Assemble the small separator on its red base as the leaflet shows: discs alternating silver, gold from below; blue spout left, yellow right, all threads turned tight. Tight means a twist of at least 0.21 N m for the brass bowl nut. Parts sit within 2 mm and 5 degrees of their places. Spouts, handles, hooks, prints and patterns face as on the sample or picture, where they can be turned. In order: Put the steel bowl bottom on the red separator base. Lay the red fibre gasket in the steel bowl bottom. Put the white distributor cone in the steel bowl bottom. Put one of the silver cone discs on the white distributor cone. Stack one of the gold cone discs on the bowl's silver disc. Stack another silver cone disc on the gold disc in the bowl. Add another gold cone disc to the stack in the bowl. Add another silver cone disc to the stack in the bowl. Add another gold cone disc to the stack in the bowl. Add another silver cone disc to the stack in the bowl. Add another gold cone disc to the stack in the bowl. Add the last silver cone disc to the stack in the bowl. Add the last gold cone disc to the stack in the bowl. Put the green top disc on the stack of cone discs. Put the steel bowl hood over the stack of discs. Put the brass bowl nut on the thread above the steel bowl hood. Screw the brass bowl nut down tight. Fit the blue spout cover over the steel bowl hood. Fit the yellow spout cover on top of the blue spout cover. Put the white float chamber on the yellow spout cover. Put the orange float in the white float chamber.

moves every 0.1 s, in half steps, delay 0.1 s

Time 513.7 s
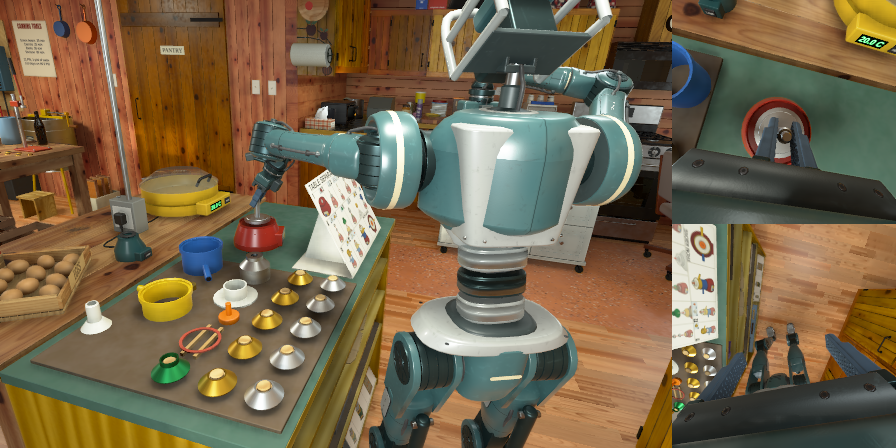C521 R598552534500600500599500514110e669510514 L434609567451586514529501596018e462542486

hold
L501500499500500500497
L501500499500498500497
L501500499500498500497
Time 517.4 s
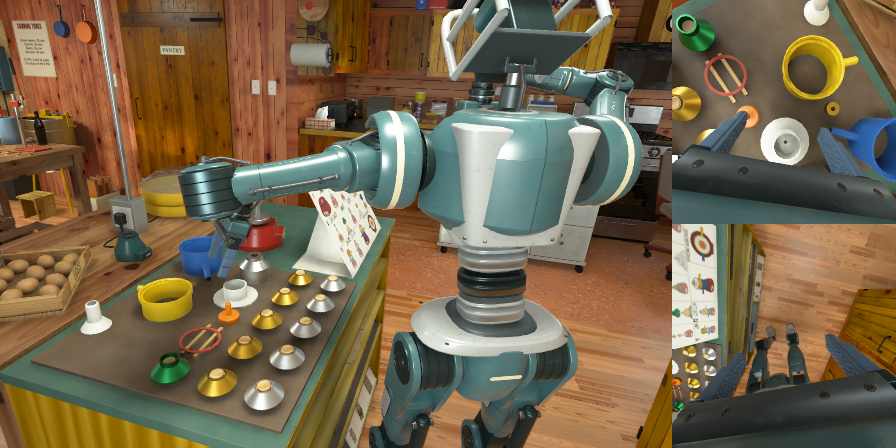C521 R598552534500600500599500514110e669510514 L431615461466592481451500587098e452548400

L496540397501472496500e552510425
L496542397501472496500e552504434
L495544401501480499500e554500438
L496544408501486499500
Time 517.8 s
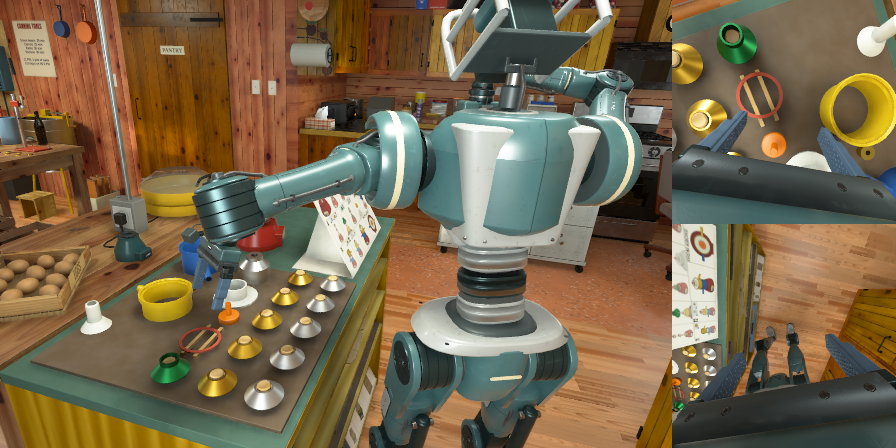C521 R598552534500600500599500514110e669510514 L431624439473593477435500576098e463549384

L498538426500492500500e533482465
L499528452500494500500e511474488
L499516475
hold
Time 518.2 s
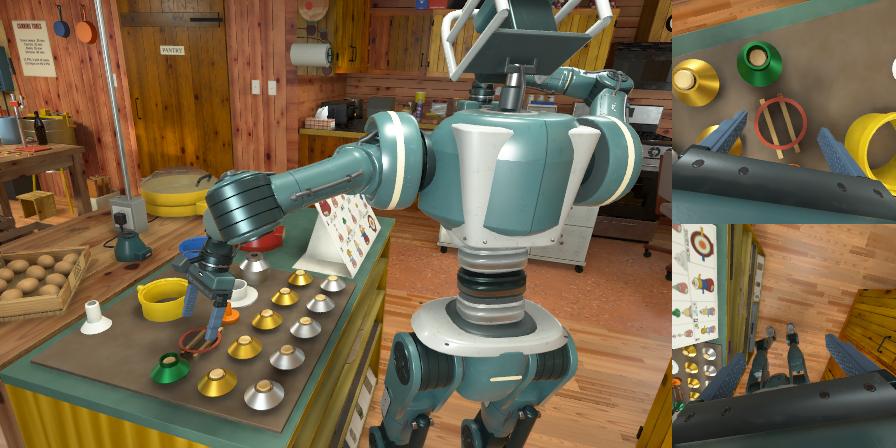C521 R598552534500600500599500514110e669510514 L430631426475594476431500572098e470546377

hold
hold
hold
L499516501
L497532500
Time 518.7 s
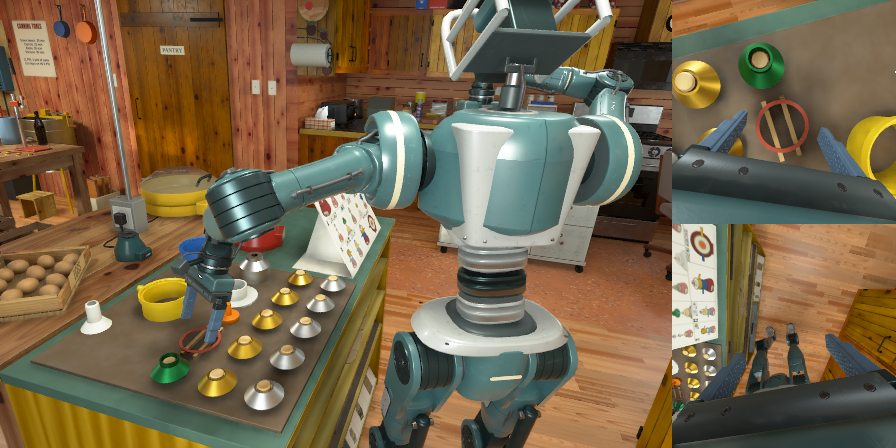C521 R598552534500600500599500514110e669510514 L430631425475594476431500572098e471545377

L499538499
L499530499
L500516500
hold
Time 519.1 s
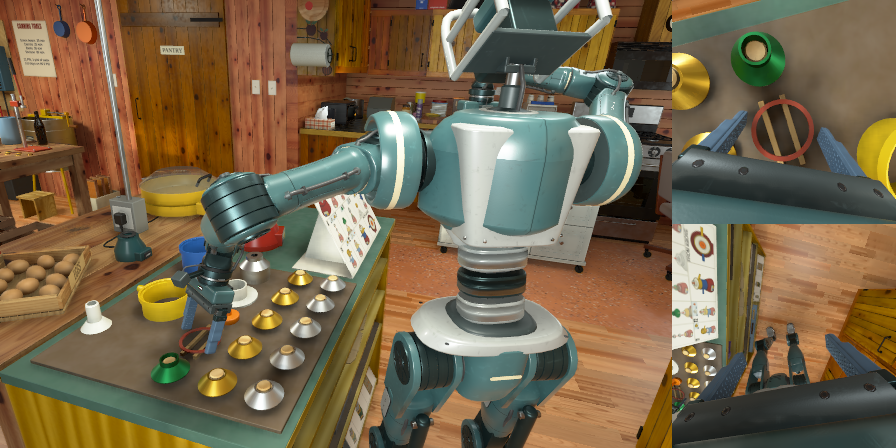C521 R598552534500600500599500514110e669510514 L430638425475594476431500572098e468547379

hold
hold
L500500500499500499460
L500500500499500499460
L500500500500500500460
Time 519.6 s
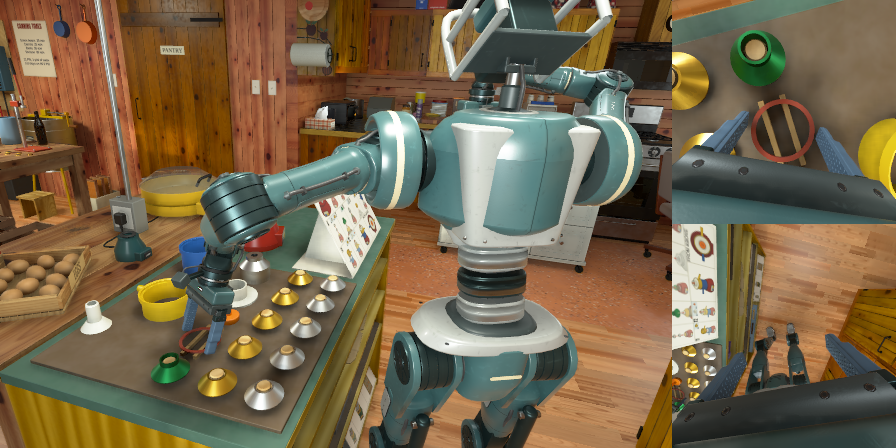C521 R598552534500600500599500514110e669510514 L430638425475594475431501572090e468547379

L500500500500500500460
L500500500500500500490
L500500500500500500490
L500490503500500500490
L500470506
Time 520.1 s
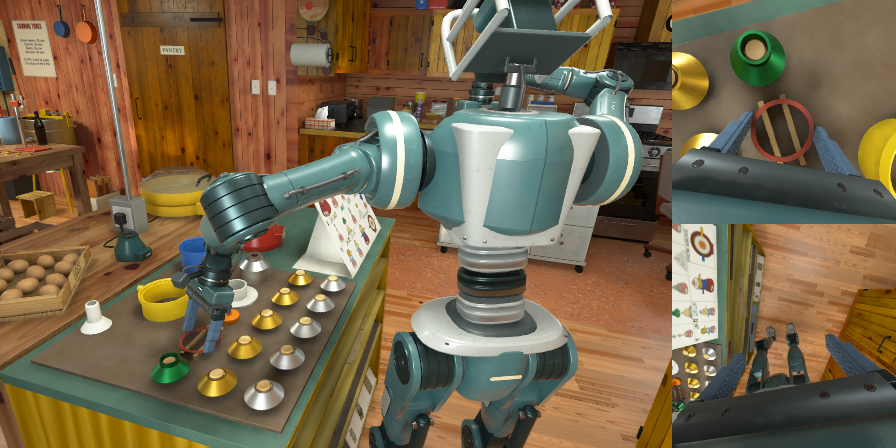C521 R598552534500600500599500514110e669510514 L430638425475594475431501572085e468547379

L502456518500504500500
L501454537500510500500e493496507
L502458562500518500500
L504462589500526500500
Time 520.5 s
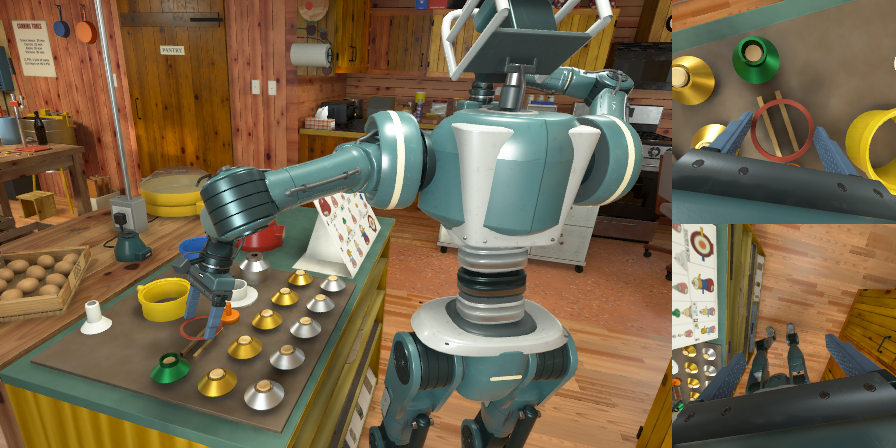C521 R598552534500600500599500514110e669510514 L430631429474594476433501574085e468545379

L504464603500530500500
L504464612500532500500e451508563
L504466614500532500500
L506466613500532500500
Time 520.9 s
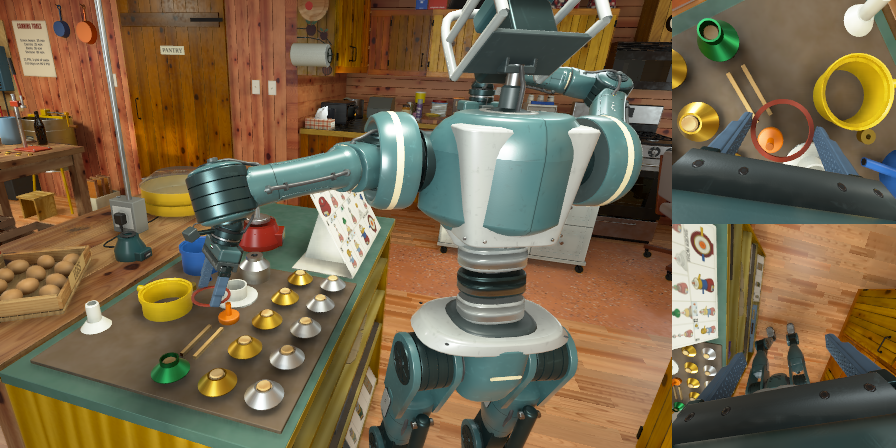C521 R598552534500600500599500514110e669510514 L431623449470594482450501586085e459546389

L506466613501530499500
L506466613501532499500
L504466612501532501500
L506466613501532501500
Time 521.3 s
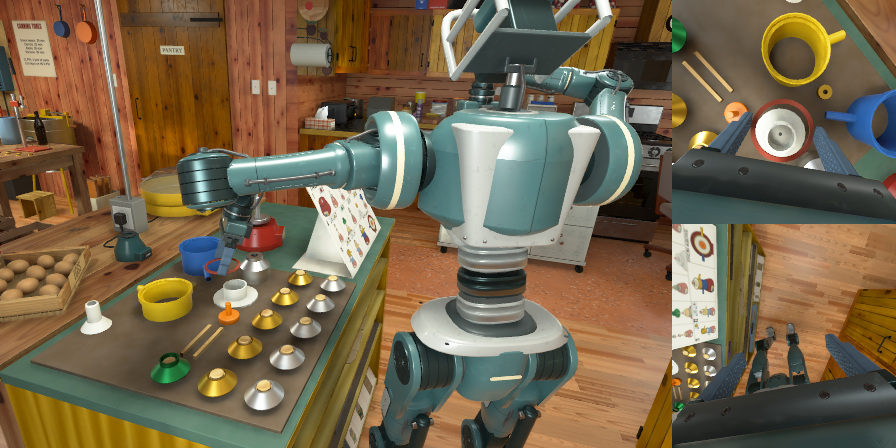C521 R598552534500600500599500514110e669510514 L431616473467594489470501595085e449545406

L506466613500530500500
L506466613500530500500
L506466613500532500500
L506466613501532501500
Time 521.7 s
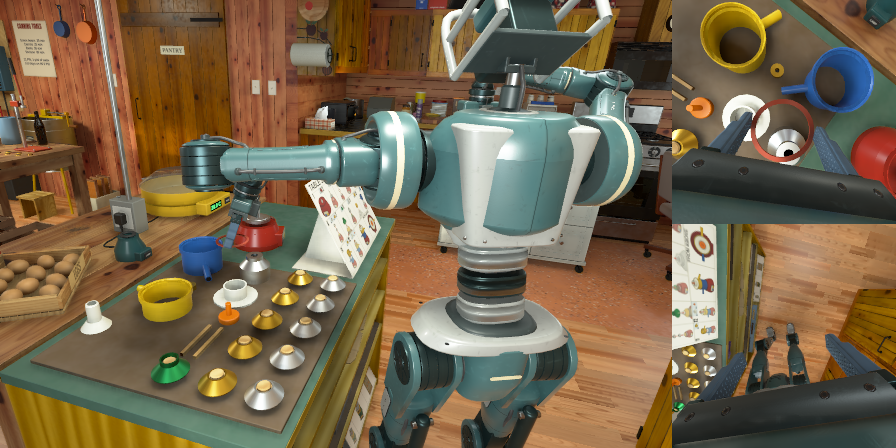C521 R598552534500600500599500514110e669510514 L432609496466594496492501600085e444543425

Re500500500 L507466612503532500500e501482586
L507466612503532500500
L506464613501532501500
L507470612500532500500
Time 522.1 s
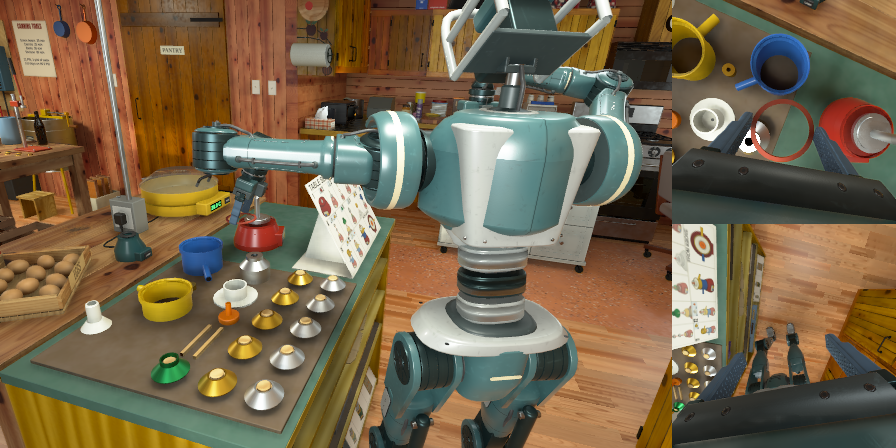C521 R598552534500600500599500514110e669510514 L433601520466594505515500599085e444539443

L507472614500534500500
L506478616501536501500
L507484614501532501500
L509492613501522501500e548492598
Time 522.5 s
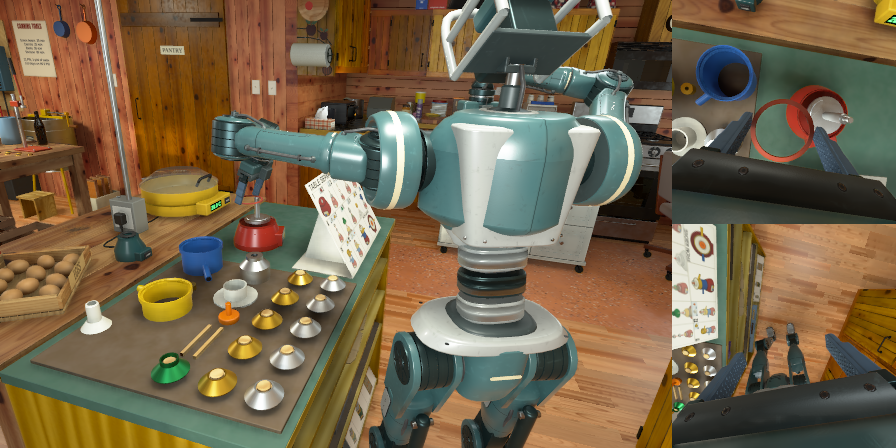C521 R598552534500600500599500514110e669510514 L434596544468594512539501592085e448536462

L507500600501516501500
L505504576501512501500
L501508545
hold
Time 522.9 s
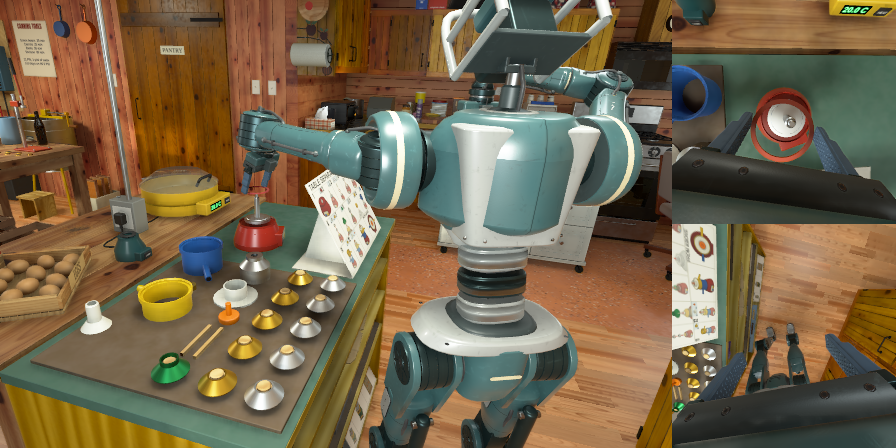C521 R598552534500600500599500514110e669510514 L435595564470594517551501586085e457536480

L497502503
L499500499500500500500
hold
hold
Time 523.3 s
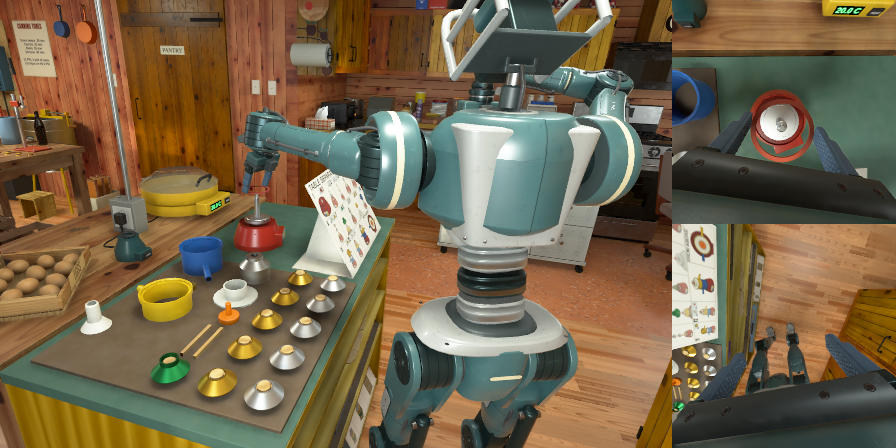C521 R598552534500600500599500514110e669510514 L435596567470594517552501586085e459537483

L497514500
L494532500500500503500
L496554499
L500568500
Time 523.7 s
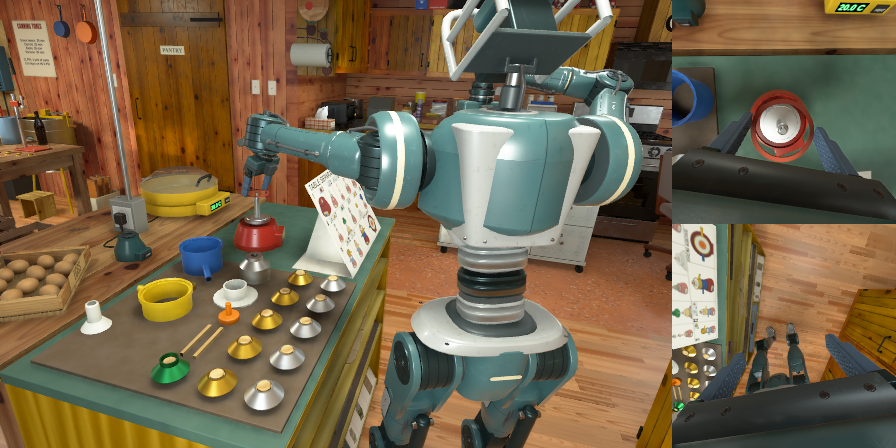C521 R598552534500600500599500514110e669510514 L434600567469593517552502586085e459538483

L500574500
L500572500
L500556500
L500536500
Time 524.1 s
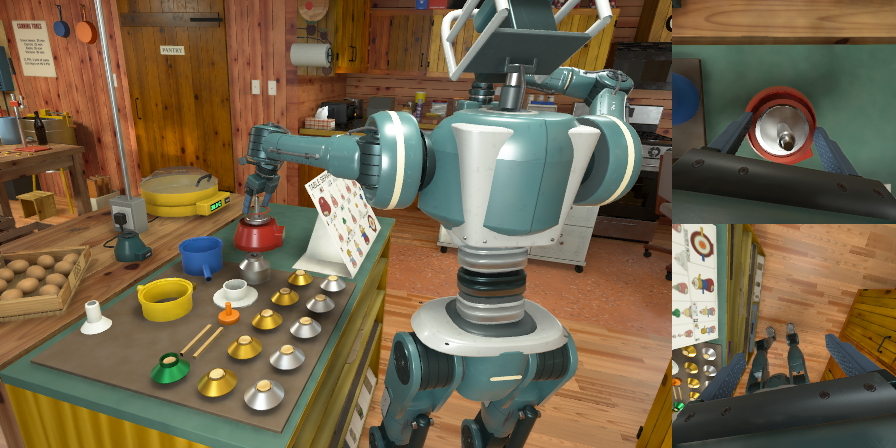C521 R598552534500600500599500514110e669510514 L435615567469593517552502586085e461544485

L500520500
L500514500
hold
hold
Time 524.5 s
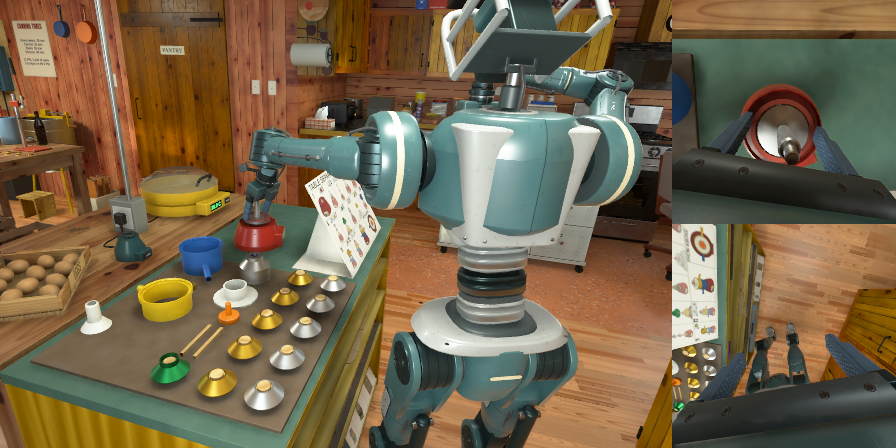C521 R598552534500600500599500514110e669510514 L435619567469593517552502585085e461547485

hold
L500502500500500500512
hold
hold
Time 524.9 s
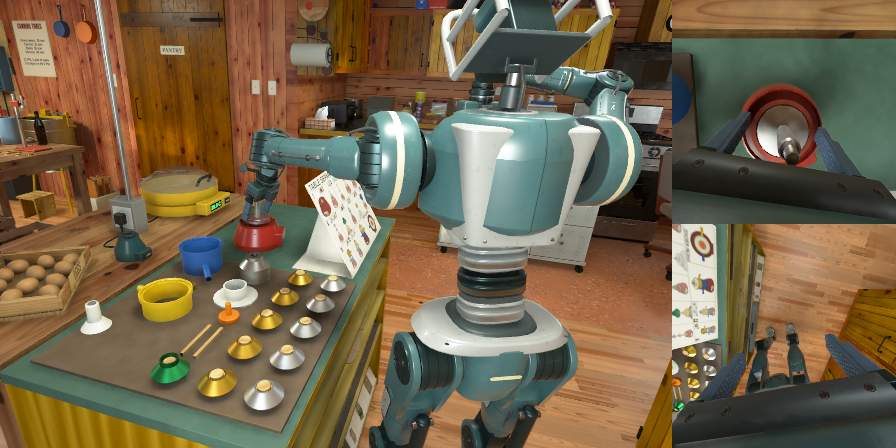C521 R598552534500600500599500514110e669510514 L435619567469593517552502585095e461547485

hold
L500488500
L500470500
L499442499
L496414493
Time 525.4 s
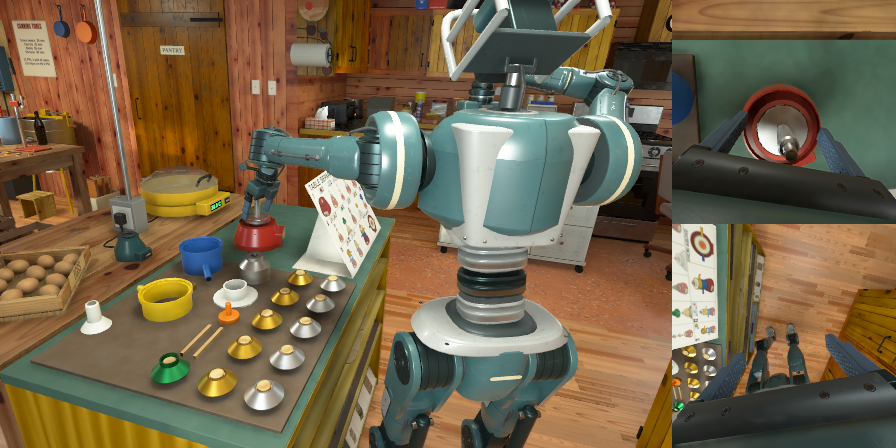C521 R598552534500600500599500514110e669510514 L435617567469593517552502585097e461546485

L490398482
L484396471
L475410454500498500500e469456451
L463428434500494500500
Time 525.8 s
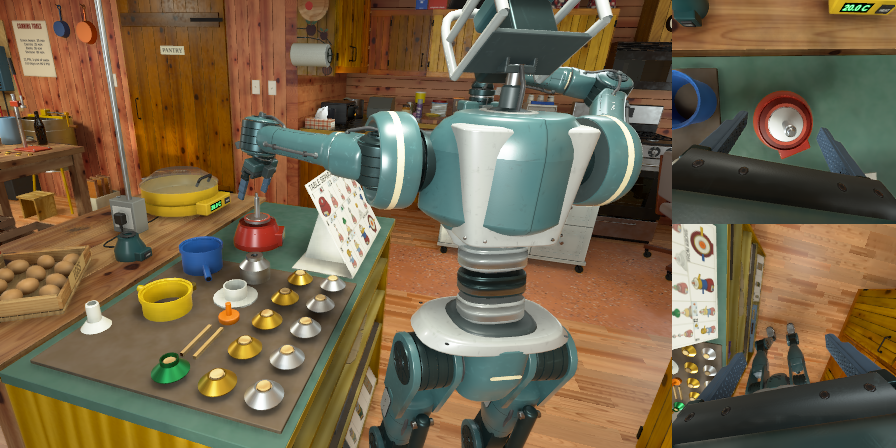C521 R598552534500600500599500514110e669510514 L433597563468593518552501586097e457538479

L453454416499492499460
L447482408499494499460
L447506405499494499460
L445520404500494500462
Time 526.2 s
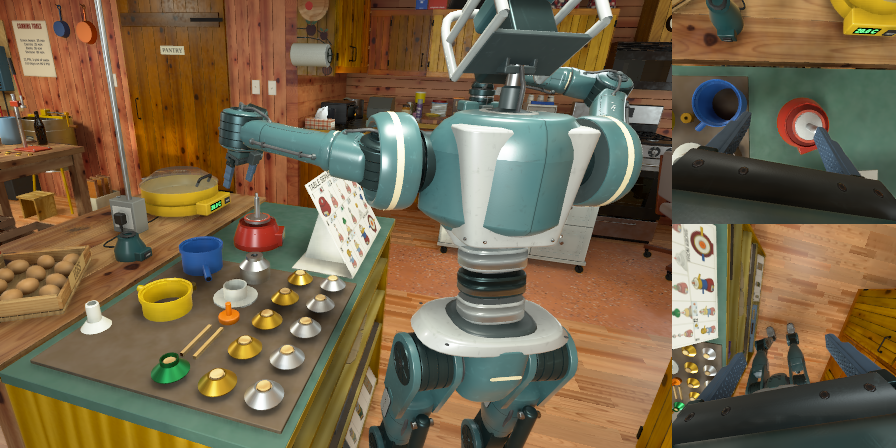C521 R598552534500600500599500514110e669510514 L424587547468593516548501588084e449534464

L447526405500494500500
L448530407500494500500
L448532404499494499500
L447530402499494499500
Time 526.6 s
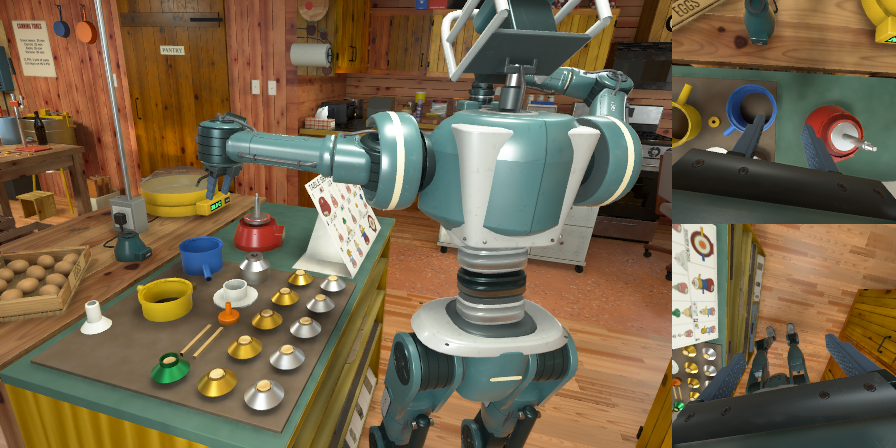C521 R598552534500600500599500514110e669510514 L413592527468593515544501590048e444538445

L445530404500494500500
L448530407500494500500
L447530405500494500500
L448528407500494500500
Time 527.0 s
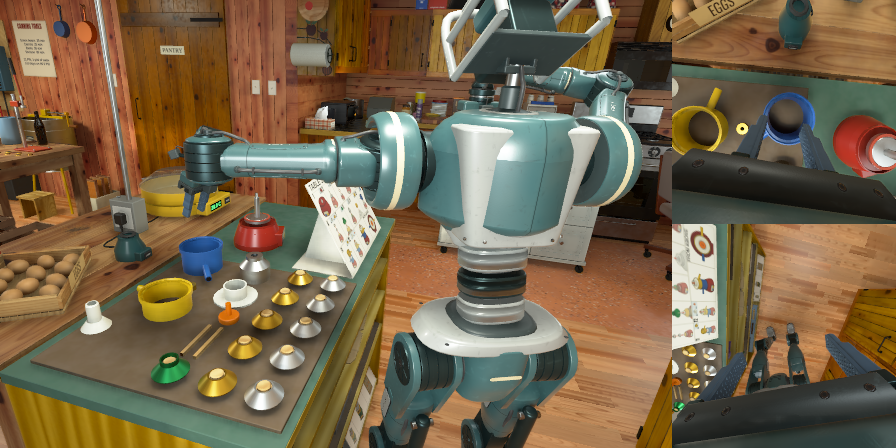C521 R598552534500600500599500514110e669510514 L403598507467594513540501591046e444542428

L447530402500494500500
L448530407500494500500e514516444
L447530405499494499500e514516450
L447530405500494500500e516514452
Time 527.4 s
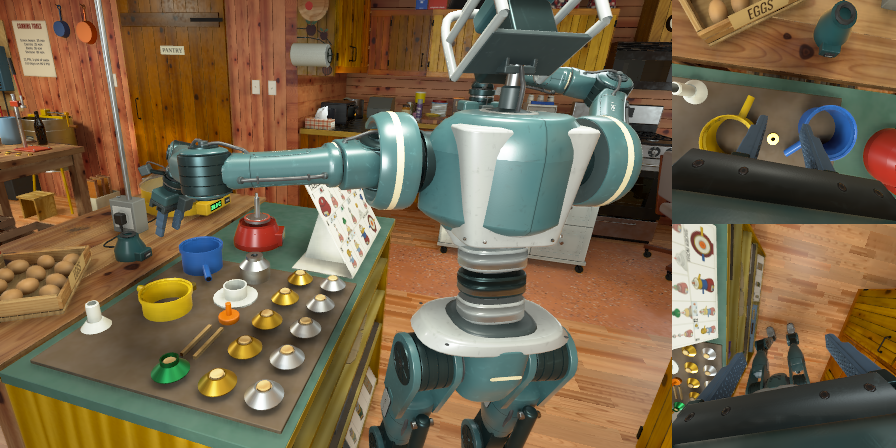C521 R598552534500600500599500514110e669510514 L392604487467594512537501593046e446545415

L448530407500494500500e516508457
L447530405500494500500e513510466
L447532405500494500500e511512474
L448536407500492500500
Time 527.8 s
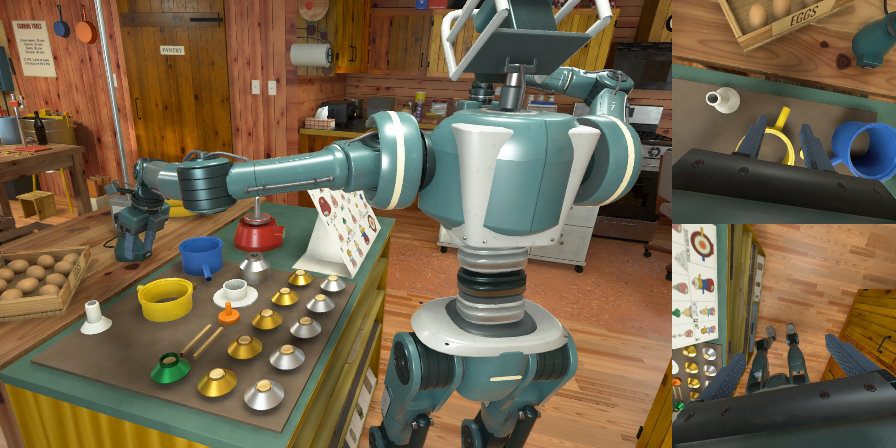C521 R598552534500600500599500514110e669510514 L381610467467594511533501594046e449547406

L451538409
L451542412499496501500
L458540425499496501500
L469532446
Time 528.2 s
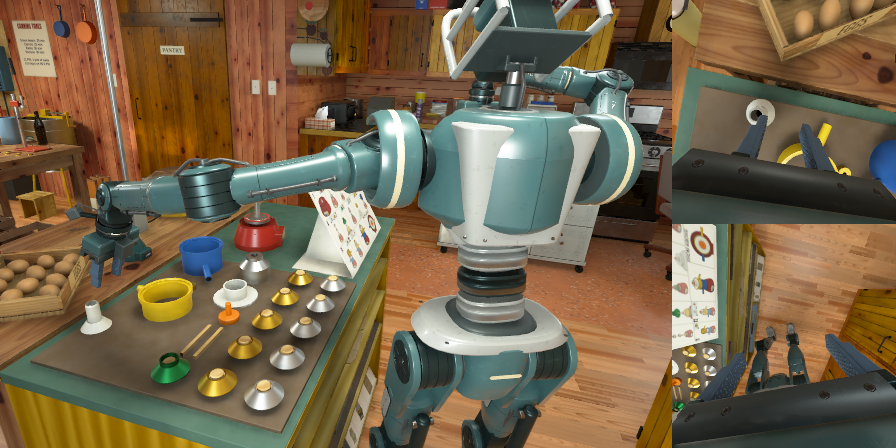C521 R598552534500600500599500514110e669509514 L371618447467594509529501596046e451549403

L481522468
L491510486
hold
hold
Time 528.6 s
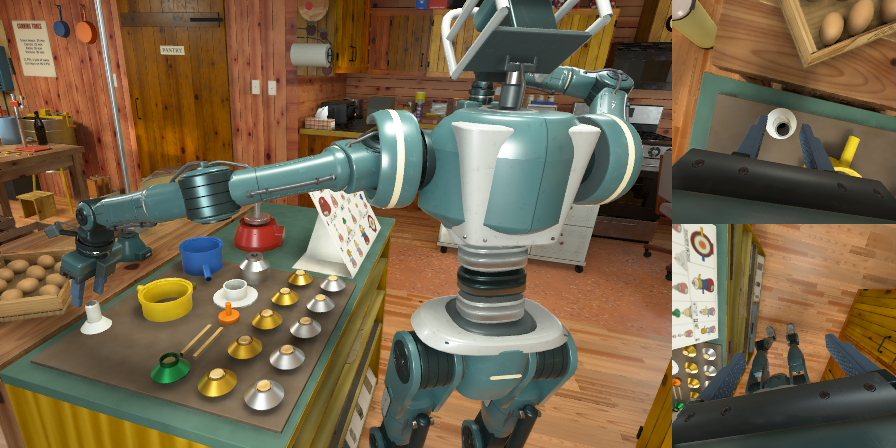C521 R598552534500600500599500514110e669509514 L367623439467594508528501596046e451550404

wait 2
L501510501e499510501
L503524503
L503534503
L501536501
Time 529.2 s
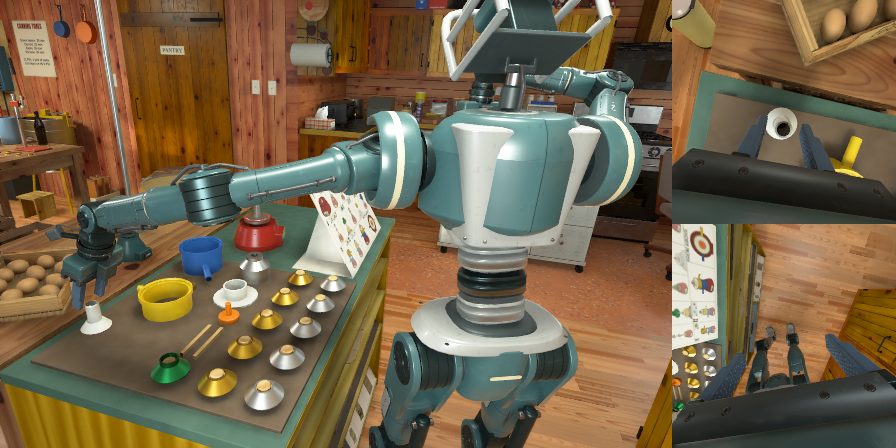C521 R598552534500600500599500514110e669510514 L367626439467594508528501596046e451552404

L500532500
L500522500
L500510500
hold
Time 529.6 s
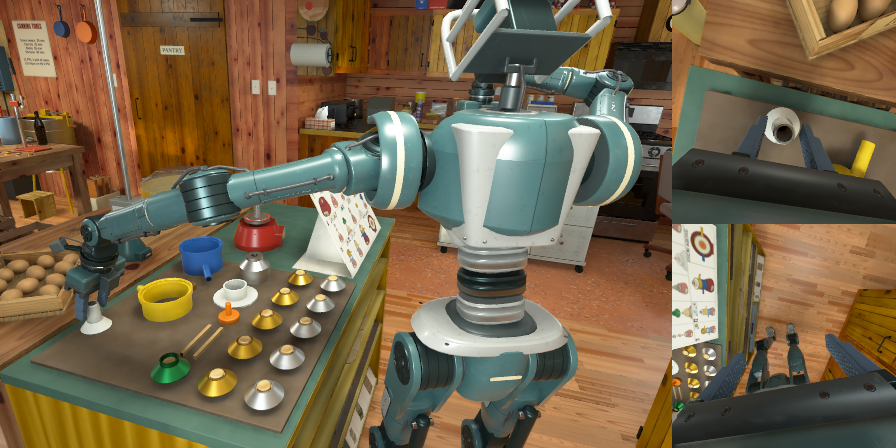C521 R598552534500600500599500514110e669510514 L367632440467594508528501596046e450553407

L500500500
hold
L500500500500500500495
hold
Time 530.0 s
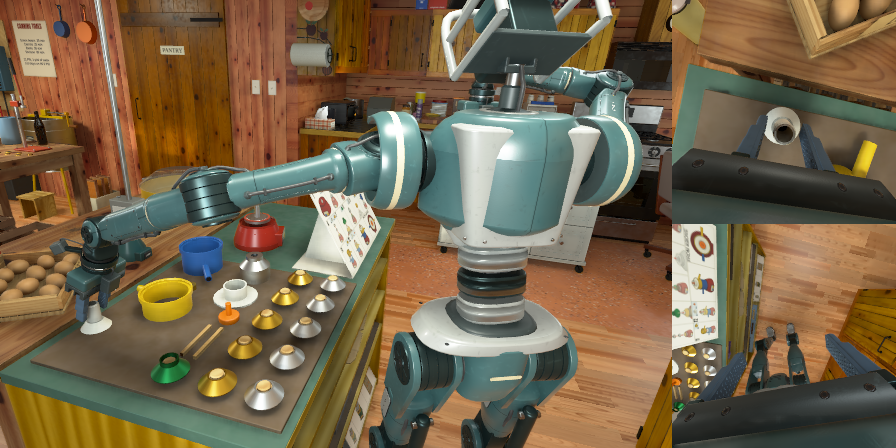C521 R598552534500600500599500514110e669510514 L367632440467594508528501596045e450553407

L500500500500500500495
hold
L500500500500500500495
hold
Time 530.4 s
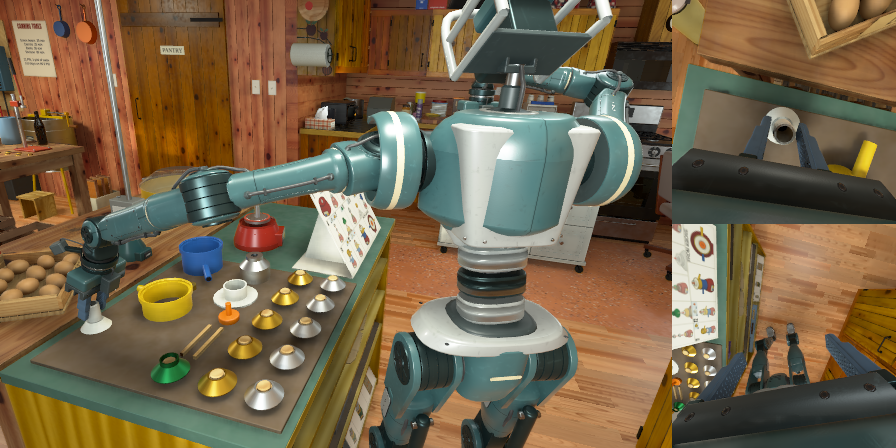C521 R598552534500600500599500514110e669510514 L367632440467594508528501596032e450553407

L500500500500500500495
hold
L500500500500500500495
hold
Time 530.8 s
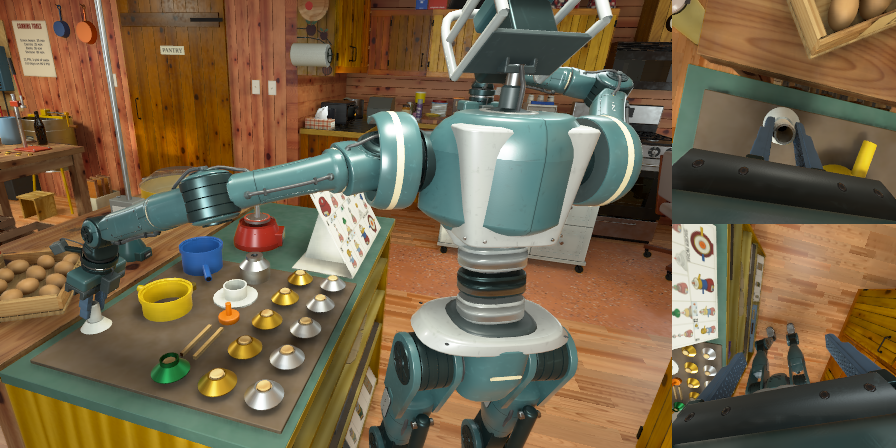C521 R598552534500600500599500514110e669510514 L367632440467594508528501596026e450553407

L500498500
L501480501
L506460508
L519440532e505486480
L533430559e507484481
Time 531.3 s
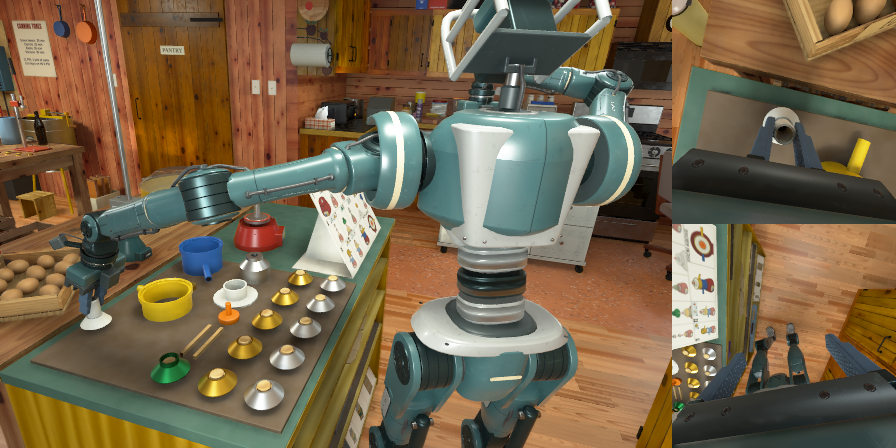C521 R598552534500600500599500514110e669510514 L368629440467594508528501596026e450551405

L543436580e500484494
L550450592e496488507
L553464598
L553468598501500499500
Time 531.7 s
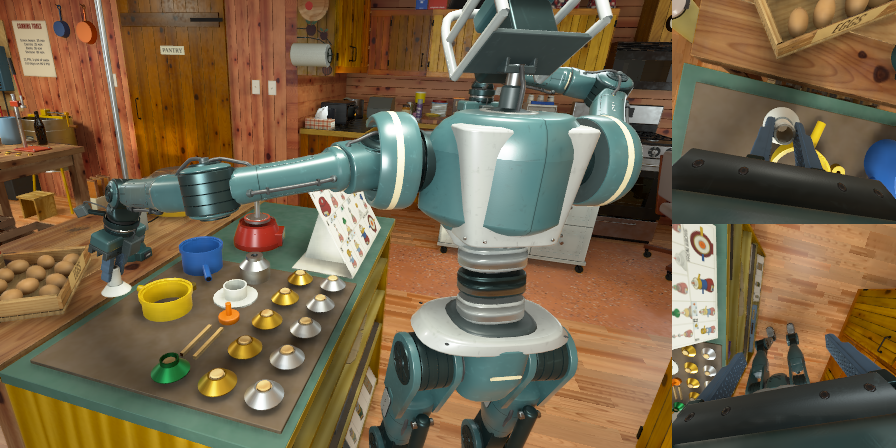C521 R598552534500600500599500514110e669510514 L376616455466594508528502596026e451548403

L555470599
L555468596
L555468599
L553468598
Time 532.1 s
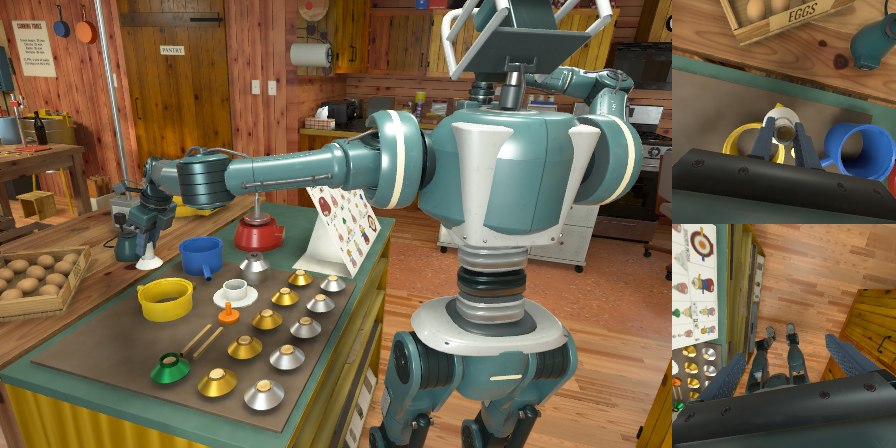C521 R598552534500600500599500514110e669509514 L387609476466594509528501596026e448545410

L555468599
L555468599
L555468599
L555468599
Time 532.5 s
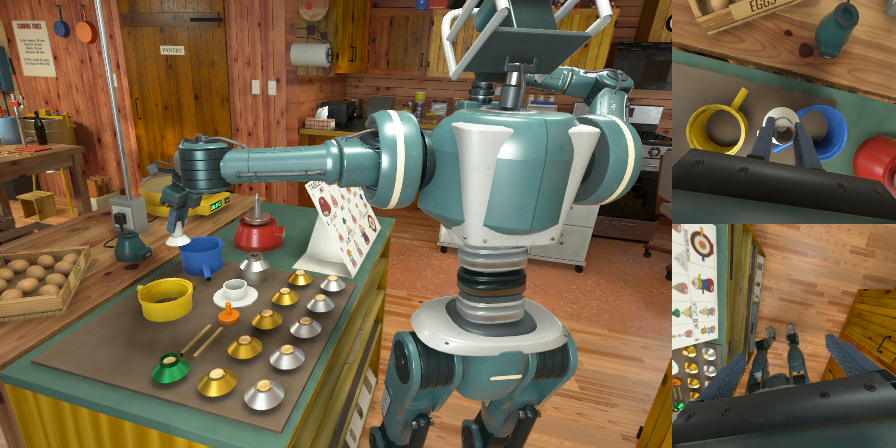C521 R598552534500600500599500514110e669509514 L398603497466594509528501596026e444543423

L556468598
L556468598
L553466598e509476589
L553468598
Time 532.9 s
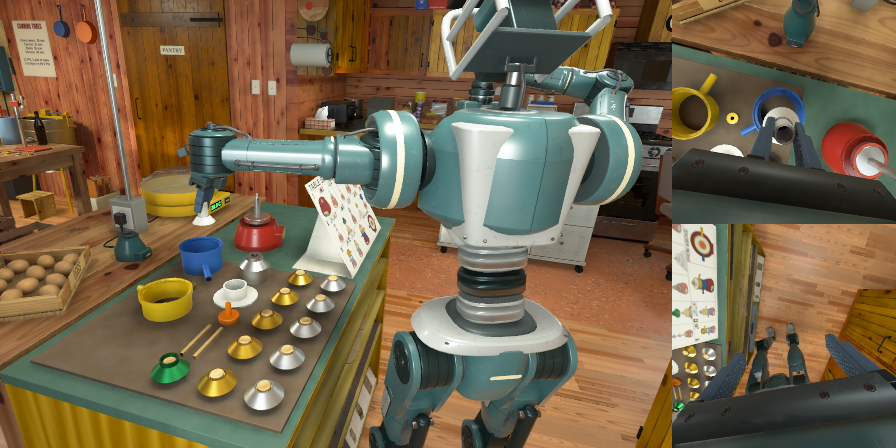C521 R598552534500600500599500514110e669509514 L409596517466594509528501596026e443540439

L555466599
L556472598
L556476600
L555482599
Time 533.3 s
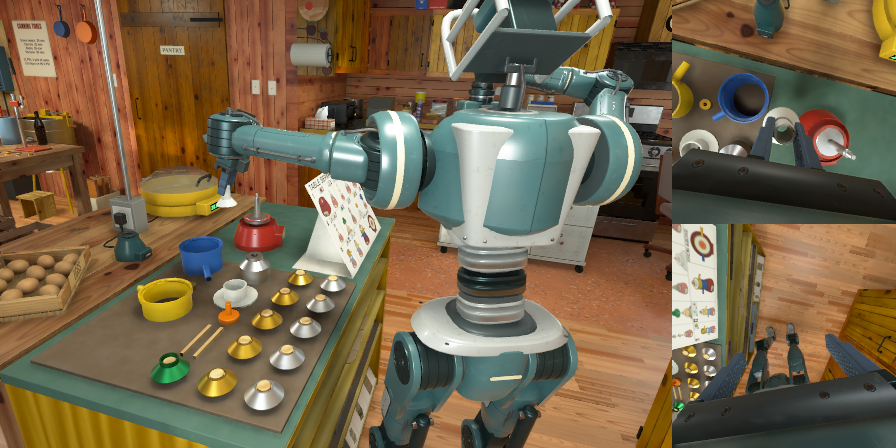C521 R598552534500600500599500514110e669510514 L420589538466594509528501596026e447535459

L556488600
L553496598
L543504577
L531506554
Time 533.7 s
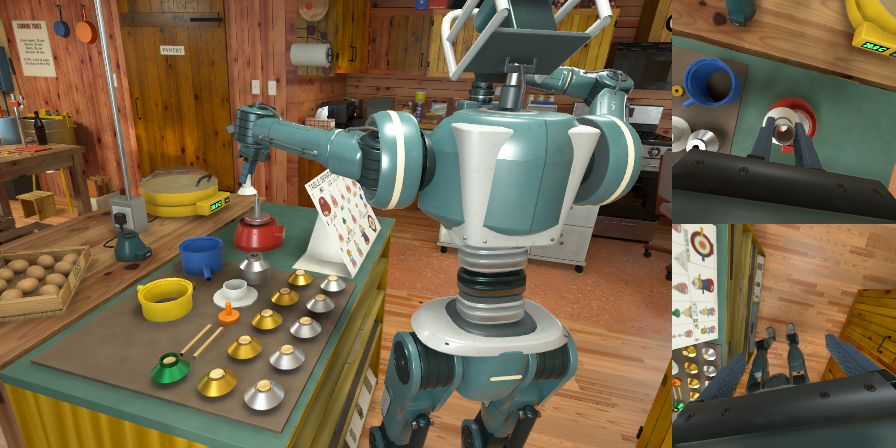C521 R598552534500600500599500514110e669510514 L431587559466594509528501596026e457533479

L513504527
L504500510
hold
hold
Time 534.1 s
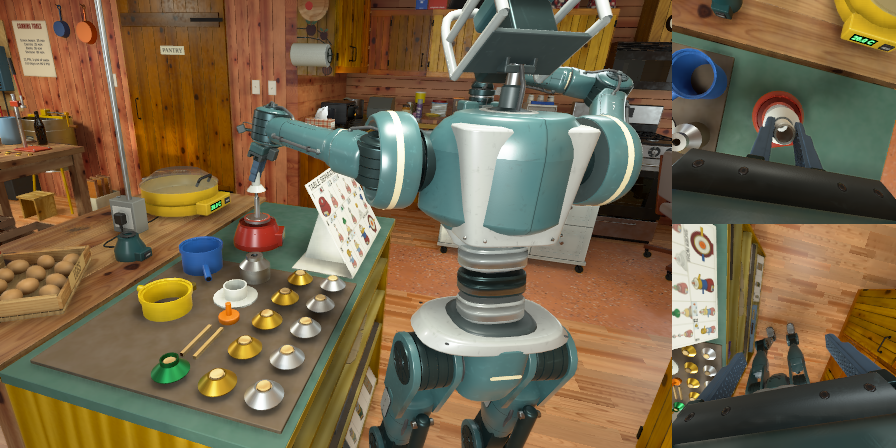C521 R598552534500600500599500514110e669510514 L435588566466594509528501596026e463534487

hold
hold
hold
L499500499
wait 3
L500514500499500501500
L500530500
L500536500500500503500
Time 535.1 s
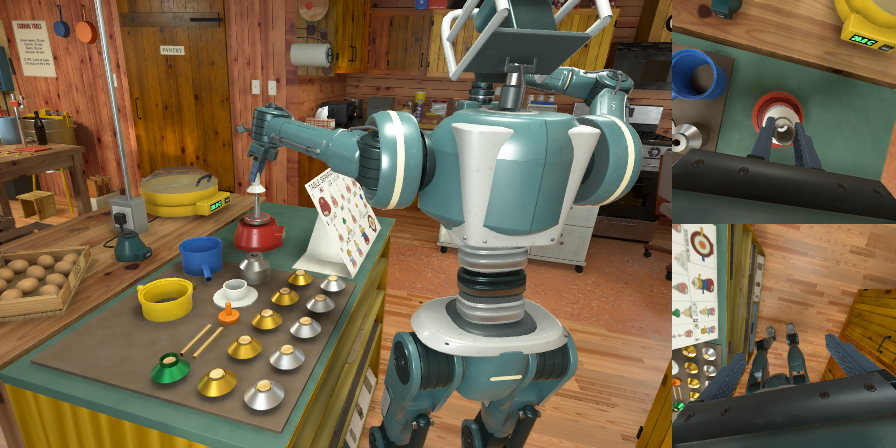C521 R598552534500600500599500514110e669510514 L435588566466594509528501596026e463534487

L500530500
L501532499
L500540497
L499550499
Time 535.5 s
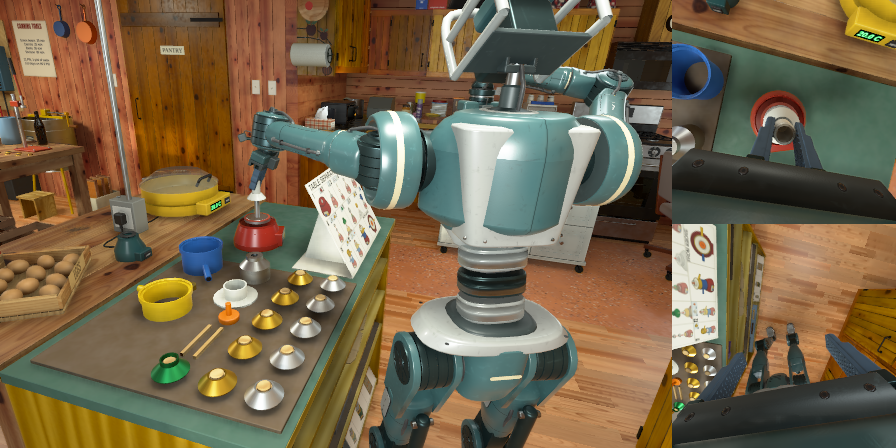C521 R598552534500600500599500514110e669510514 L435595566465593509528501596026e462537487

L499554499
L500552500
L500544500
L499530499
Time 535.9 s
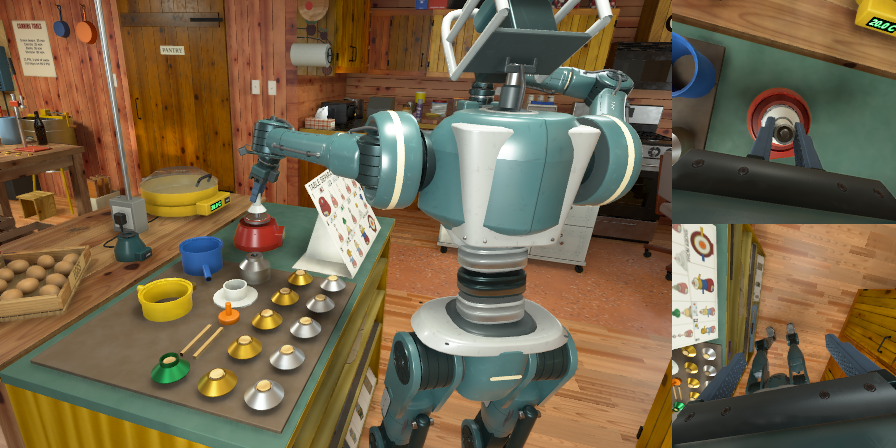C521 R598552534500600500599500514110e669510514 L435606566465593509528501596026e463542487

L499518499
L499510499
hold
hold
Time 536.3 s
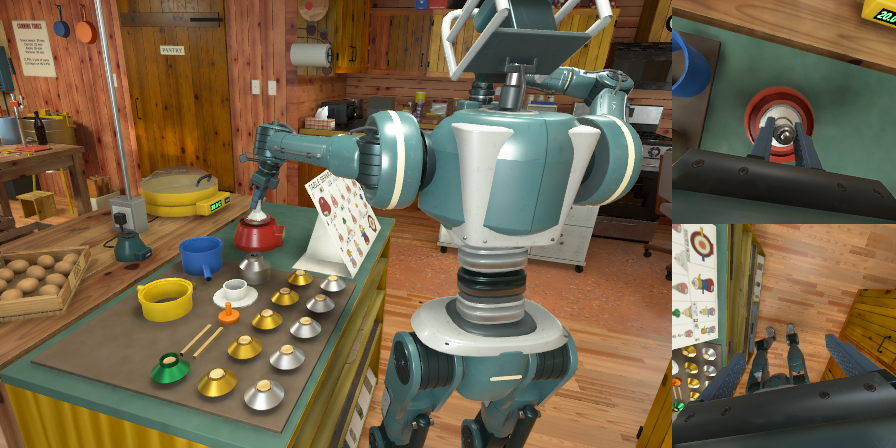C521 R598552534500600500599500514110e669510514 L435611566465593509528501596026e463544488

L499500499499500501512
hold
hold
L501500501
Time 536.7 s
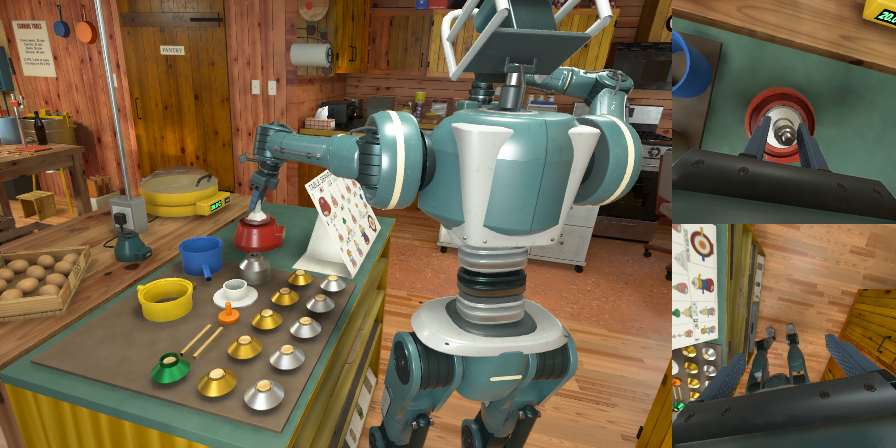C521 R598552534500600500599500514110e669510514 L434611566465593509528501596038e463544488

L501496501
L501480501
L500456500
L500424497e491460489
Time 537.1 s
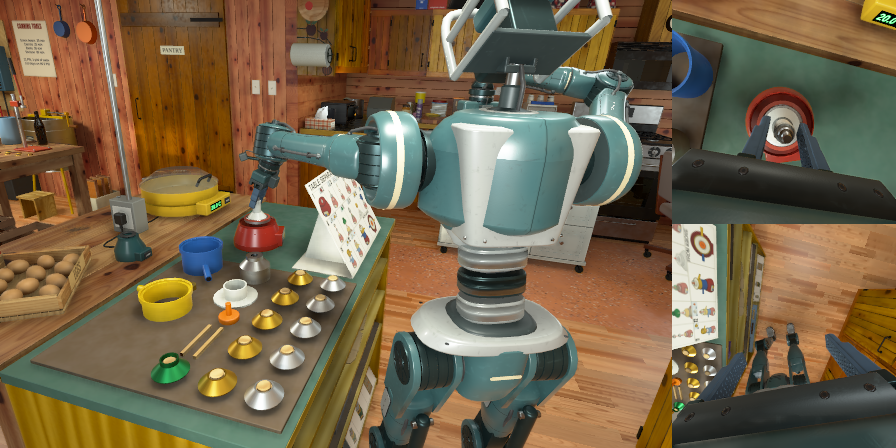C521 R598552534500600500599500514110e669510514 L435608566464593509528502596038e463544488

L500400489e485446481
L496398466
L493412441500498497540
L489442415498498493540
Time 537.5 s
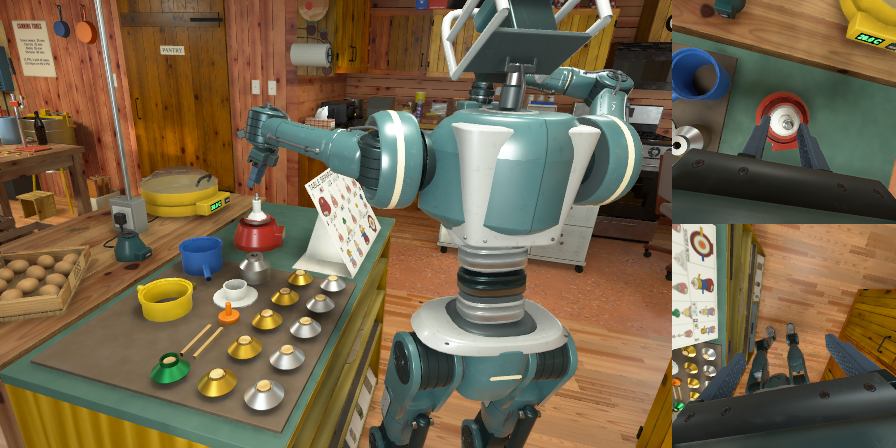C521 R598552534500600500599500514110e669510514 L434589561464593509528501596038e460534483

L490476397497500489540
L489508387497500489534
L490528388496500490500
L492540390496500490500
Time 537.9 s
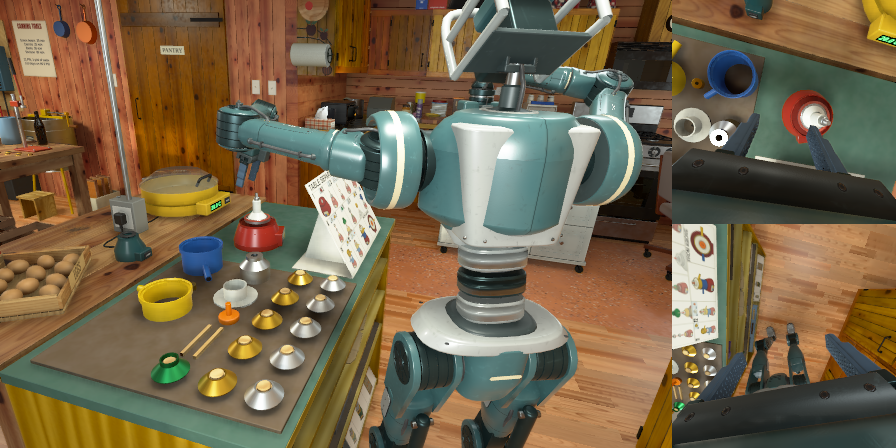C521 R598552534500600500599500514110e669510514 L433585540471595508527500596071e449532464

L497546393496500490500
L510550396497500492500
L527552402497500492500
L549554411497500492500
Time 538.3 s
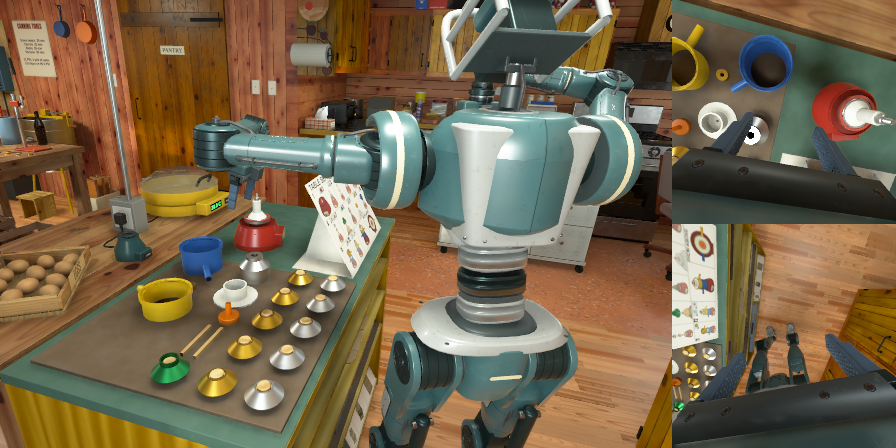C521 R598552534500600500599500514110e669510514 L434595519476597506528501596083e444538442

L563556419497500492500
L575556433496500490500
L583556441496500490500
L592554450497500489500
